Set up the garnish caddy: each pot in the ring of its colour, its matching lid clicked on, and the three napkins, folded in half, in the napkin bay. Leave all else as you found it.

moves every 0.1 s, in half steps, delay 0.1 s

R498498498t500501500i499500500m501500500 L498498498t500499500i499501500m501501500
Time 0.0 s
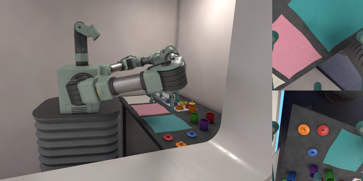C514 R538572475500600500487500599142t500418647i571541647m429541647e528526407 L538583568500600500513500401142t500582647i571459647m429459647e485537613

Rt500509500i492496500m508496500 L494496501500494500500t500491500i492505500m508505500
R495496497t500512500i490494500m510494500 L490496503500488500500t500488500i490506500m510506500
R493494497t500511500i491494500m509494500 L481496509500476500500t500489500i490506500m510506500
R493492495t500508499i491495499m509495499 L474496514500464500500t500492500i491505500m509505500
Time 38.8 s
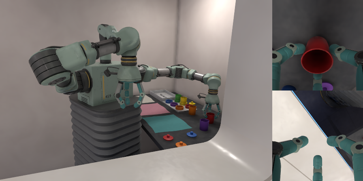C514 R492557425500600500574500567039t500472646i524514646m476514646e435517389 L625616546500600500522500598049t500532647i529483647m472484647e576550597

Lt500494498i492505497m506504498
Lt500490497i487507496m510506496
Lt500490496i487508495m512507495
Lt500490497m512506496
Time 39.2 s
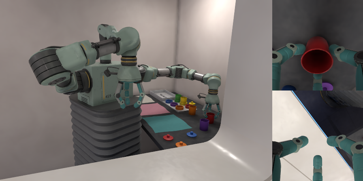C514 R492557425500600500574500567039t500472646i524514646m476514646e435517389 L625616546500600500522500598048t500531647i528483647m472484647e576550597

hold
hold
L496484501
L496468501
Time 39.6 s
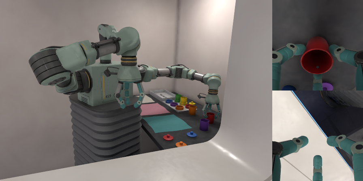C514 R492557425500600500574500567039t500472646i524514646m476514646e435517389 L625616546500600500522500598047t500531647i528484647m473485646e576550597

L498444500
L496426503
L494406515
L489400532
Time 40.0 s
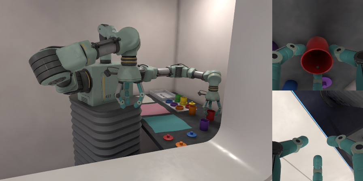C514 R492557425500600500574500567039t500472646i524514646m476514646e435517389 L625609546500600500522500598047t500531647i528484647m473485646e576548598

L481416563
L473442591
L470470612
L467486622e440486570
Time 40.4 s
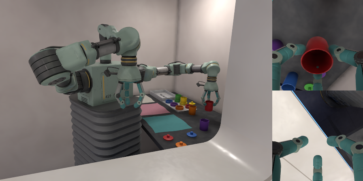C514 R492557425500600500574500567039t500472646i524514646m476514646e435517389 L623596555500600500522500598047t500531647i528484647m473485646e572545603

L468494624
L468496624
L467496622
L467496622502500500500
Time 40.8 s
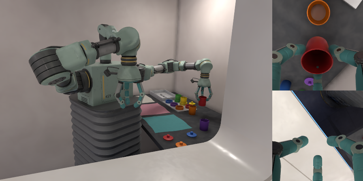C514 R492556425500600500574500567039t500472646i524514646m476514646e435517389 L619594575500600499522500598047t500531647i528484647m473485646e560543615

L466496624
L466496624e439488539
L468500624i489509496m511505496e442492535
L469508618e448500530
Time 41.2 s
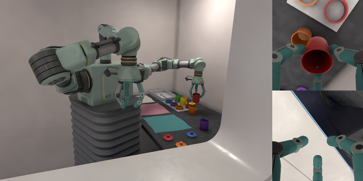C514 R492557425500600500574500567039t500472646i524514646m476514646e435517389 L614594595500600500522500598047t500531647i528484647m473485646e549540624

L474526597
L480544570
L487552538
L492546517
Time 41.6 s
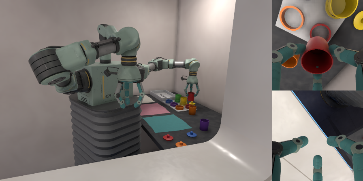C514 R492556425500600500574500567039t500472646i524514646m476514646e435517389 L610598612500600500522500598047t500531647i529485647m474484646e541540628

L497528505
Li487507496
hold
hold
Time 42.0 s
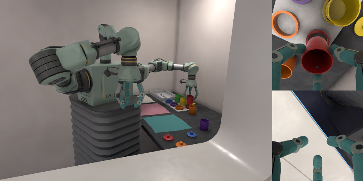C514 R493557425500600500574500567039t500472646i524514646m476514646e435517389 L609604615500600500522500598047t500531647i529484647m474484646e540542629

hold
L498500500
L498504500
L498508500
L496510501
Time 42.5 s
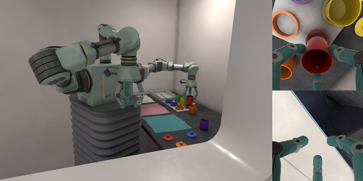C514 R492557425500600500574500567039t500472646i524514646m476514646e435517389 L609605615500600500522500598047t500531647i528484647m473484646e540543629

L496510501
L496510501
L496510501
L498510500
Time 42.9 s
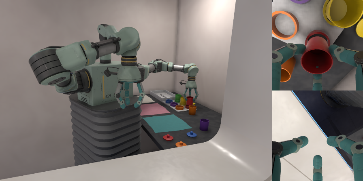C514 R492557425500600500574500567039t500472646i524514646m476514646e435517389 L609607615500600500522500598047t500531647i528484647m473484646e540543629

L498510500
L498510500m510506497
L496510501
L496510501
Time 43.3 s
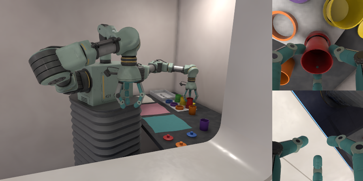C514 R492557425500600500574500567039t500472646i524514646m476514646e435517389 L609609615500600500522500598047t500531647i528484647m473484646e540544629

L496510501
L498510500
L498510500
L498510500
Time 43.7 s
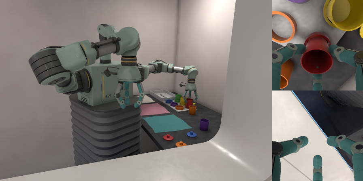C514 R492557425500600500574500567039t500472646i524514646m476514646e435517389 L609612615500600500522500598047t500531647i528484647m473484646e540545629

L496512501
L496510501
L498508500
L498496500
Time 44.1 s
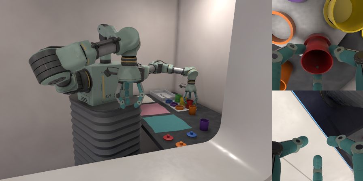C514 R492557425500600500574500567039t500472646i524514646m476514646e435517389 L609614615500600500522500598047t500531647i528484647m473485646e540546629

hold
hold
hold
hold
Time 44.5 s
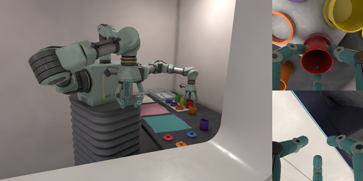C514 R492557425500600500574500567039t500472646i524514646m476514646e435517389 L610614615500600500522500598047t500531647i528484647m473485646e541545629

hold
Lt500492497i490507496m508505497
L496498501t500497499i496503499m503502499
Lt500501500i501500500m499500500
Lt500502500i502499500m498499500
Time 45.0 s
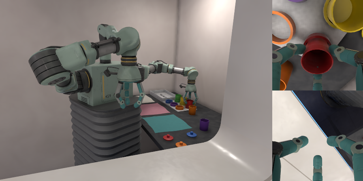C514 R492557425500600500574500567039t500472646i524514646m476514646e435517389 L610614615500600500522500598048t500532647i529484647m473484646e541545629

Lt500503500i503498500m498498500
Lt500504500i503498500m497498500
Lt500510500i508496500m492495500
Li506496500
Lt500506500
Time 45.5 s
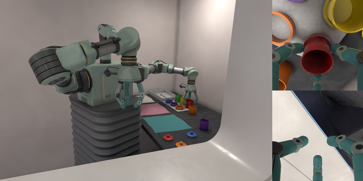C514 R492557425500600500574500567039t500472646i524514646m476514646e435517389 L609614615500600500522500598058t500537647i533481647m469482647e540545629

hold
hold
hold
L498482500
L498466498
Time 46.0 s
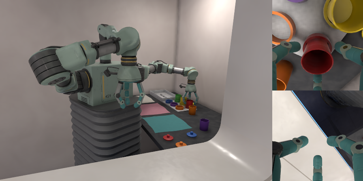C514 R492557425500600500574500567039t500472646i524514646m476514646e435517389 L609614615500600500522500598069t500543647i537478647m463479646e540545629

L498444498
L499430492
L505424467
L515430437
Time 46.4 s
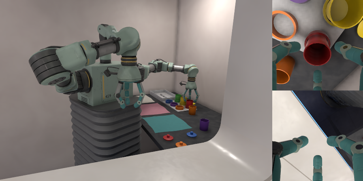C514 R492557425500600500574500567039t500472646i524514646m476514646e435517389 L610607615500600500522500598070t500543647i537478647m463479646e540542629

L522452406e552492472
L528474389e560506467
L531490380e569516460
L531494378
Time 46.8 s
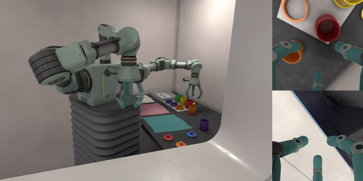C514 R492557425500600500574500567039t500472646i524514646m476514646e435517389 L613598602500600501522499598070t500543647i537478647m463479646e546540625

L531496378
L530496376
L530496376
L530498376
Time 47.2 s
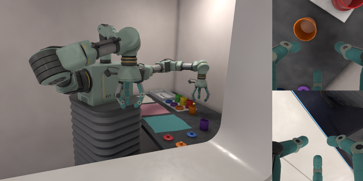C514 R492557425500600500574500567039t500472646i524514646m476514646e435517389 L618598582500600501522499598070t500543647i537478647m463479646e558542618

L530498376
L531498378
L530496376
L531496378
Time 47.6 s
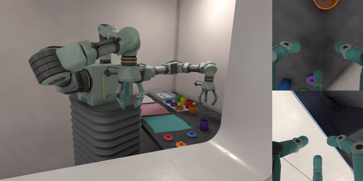C514 R492557425500600500574500567039t500472646i524514646m476514646e435517389 L624598561500600501522499598070t500543647i537478647m463479646e570545606

L530496376500500500500
L531496378
L530496376
L531496378e550504389
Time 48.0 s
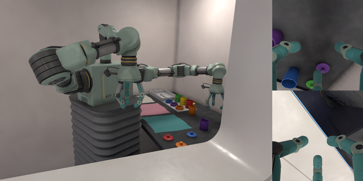C514 R492557425500600500574500567039t500472646i524514646m476514646e435517389 L629598541500600501522499598070t500543647i537478647m463479646e580548590

L528498377
L531496378
L531498378
L529502381
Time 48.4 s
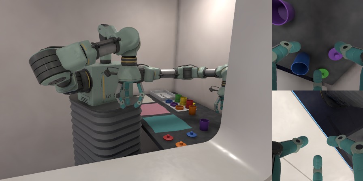C514 R492557425500600500574500567039t500472646i524514646m476514646e435517389 L635598520499600501522499598070t500543647i537478647m463479646e588548572

L525528393
L519554410
L512574444
L504578471
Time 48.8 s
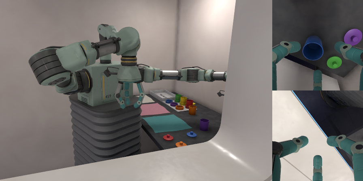C514 R492557425500600500574500567039t500472646i524514646m476514646e435517389 L640602502500600501522499598070t500543647i537478647m463479646e591550553

L499568492
L496552499
L496530501
hold
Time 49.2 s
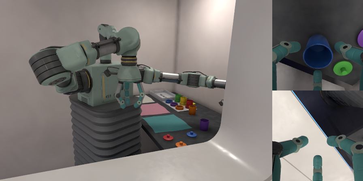C514 R492557425500600500574500567039t500472646i524514646m476514646e435517389 L640614498500600501522499598070t500543647i537478647m463479646e591556548

L496502501
hold
hold
hold
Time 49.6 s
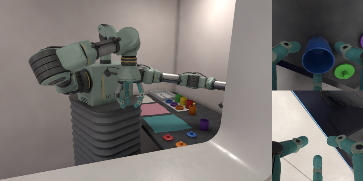C514 R492557425500600500574500567039t500472646i524514646m476514646e435517389 L640617498500600501522499598070t500543647i537478647m463479646e591558548

L496496503t500495500i495503500m504502500
L497496505
Lt500495500m504502500
Lt500494500i495503500m504502500
Lt500494500i495503500m504502500
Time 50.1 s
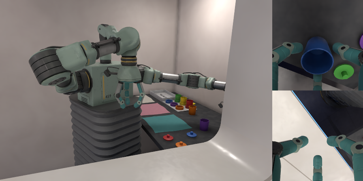C514 R492557425500600500574500567039t500472646i524514646m476514646e435517389 L640617498500600501522499598061t500538647i533481647m466480647e591558549

Lt500494500i495503500m504503500
Lt500494500i495503500m504503500
Lt500499500i499501500m504503500
Lm504502500
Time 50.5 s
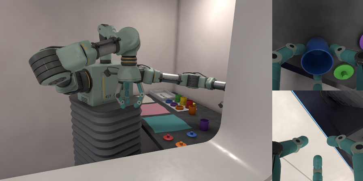C514 R492557425500600500574500567039t500472646i524514646m476514646e435517389 L640617498500600501522499598050t500532647i528483647m470483647e591558549

Lt500496499i495504498m504502499
Lt500491497i490506496m507504497
Lt500488496i486508495m510506496
hold
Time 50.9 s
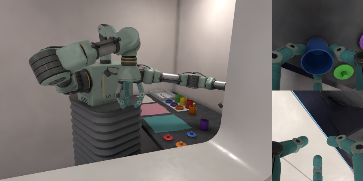C514 R492557425500600500574500567039t500472646i524514646m476514646e435517389 L640617499500600501522499598048t500531647i528484647m472484646e591558549

Lt500490497
Lm510506497
hold
L496488501
L496476501
L498456500
